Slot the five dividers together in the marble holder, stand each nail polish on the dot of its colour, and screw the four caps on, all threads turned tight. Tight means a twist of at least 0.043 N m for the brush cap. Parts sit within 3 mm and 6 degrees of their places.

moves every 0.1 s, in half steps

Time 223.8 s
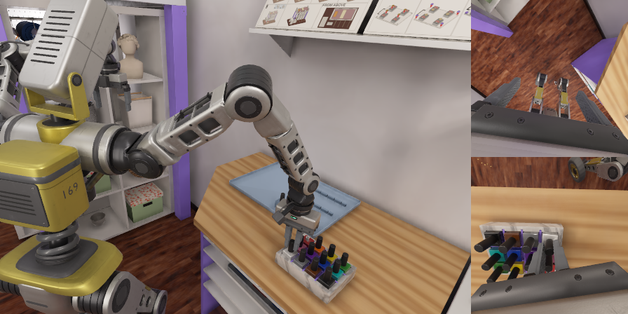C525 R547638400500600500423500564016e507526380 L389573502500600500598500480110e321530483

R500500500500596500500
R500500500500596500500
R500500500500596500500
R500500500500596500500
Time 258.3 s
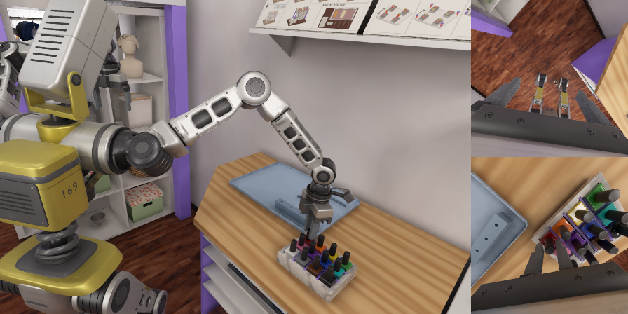C525 R563637414500600500516500401024e511534428 L389574502500600500598500480110e320530483

R500450500500502500500
R500432500500506500500
R500426500500510500536
R500428500500512500500
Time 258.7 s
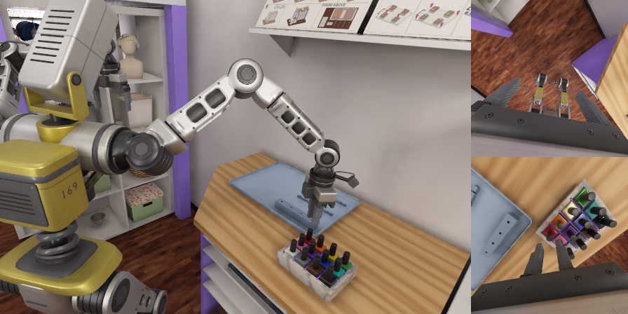C525 R563622414500600500511500401038e506528429 L389574502500600500598500480110e320530483

R500434500500512500500
R500448500498508501500e484472485
R500464500498506501500e491472467
R501482502e497482475
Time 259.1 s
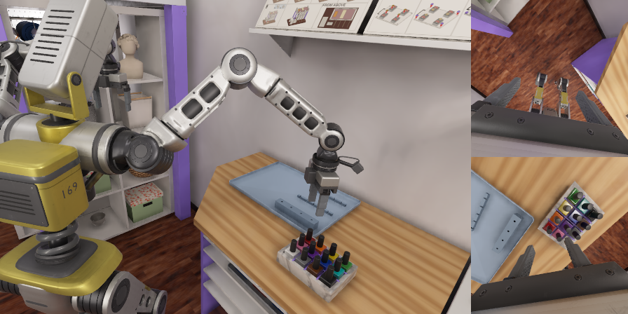C525 R563612414500600500504500400060e502521426 L389574502500600500598500480110e320530483

Re498494491
R500502500
hold
hold
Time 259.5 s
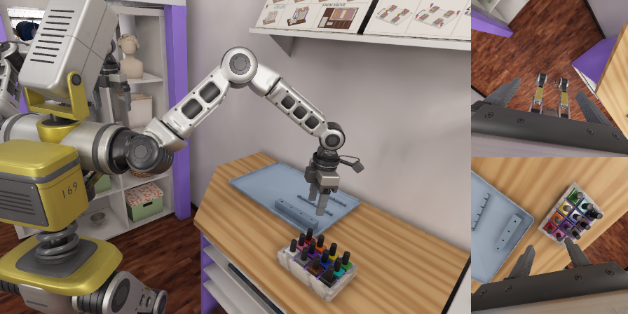C525 R563612414500600500504500400060e502521425 L389574502500600500598500480110e320530483

hold
hold
hold
hold
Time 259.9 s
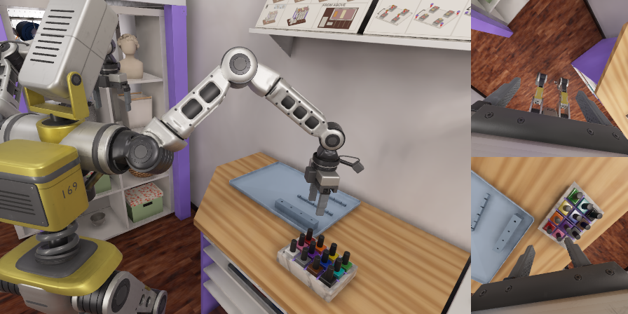C525 R563612414500600500504500400060e502521425 L389573502500600500598500480110e320530483

hold
hold
hold
hold
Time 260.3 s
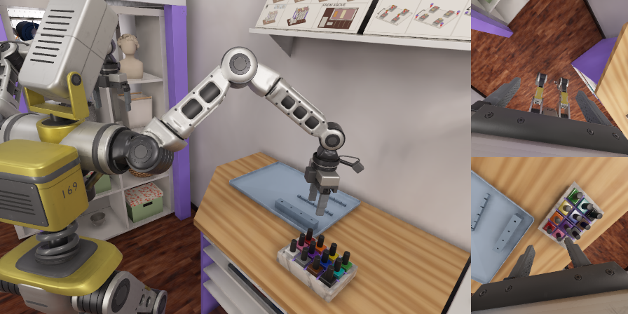C525 R563612414500600500504500400060e502521425 L389573502500600500598500480110e320530483

done
